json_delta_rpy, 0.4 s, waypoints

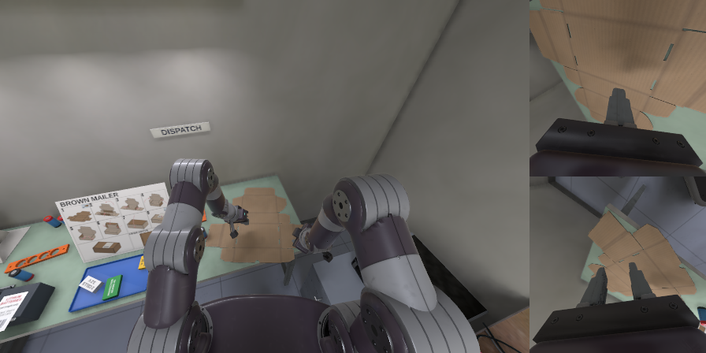R 383 -138 154, 50 8 -86, -75 53 -39, 40. L 496 94 84, 27 -37 -89, 9 93 -36, 0. Base. Camera 25 1 844, 72 0 -69, 1 -100 0

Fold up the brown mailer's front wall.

{"right": {"position": {"x": -20.1, "y": 9.9, "z": -30.0}, "rotation": {"roll": -2.3, "pitch": -5.3, "yaw": 15.3}}, "left": {"position": {"x": 0.2, "y": -25.0, "z": -45.0}, "rotation": {"roll": -10.9, "pitch": 11.0, "yaw": -0.6}}, "base": {"forward": 0.1, "left": -0.1, "turn_left": 0.0}}
